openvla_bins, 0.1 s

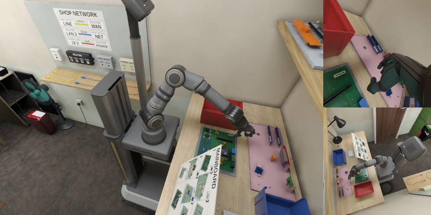R 438 156 884, 3 73 69, 100 -2 -1, 18, tips 14 19 90, 14 61 91, 5 37 63. Base. Camera 839, -3 -72 -69

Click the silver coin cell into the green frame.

145 122 135 128 121 122 44 128 128 128 128 128 128 128 128 128 128 128 128
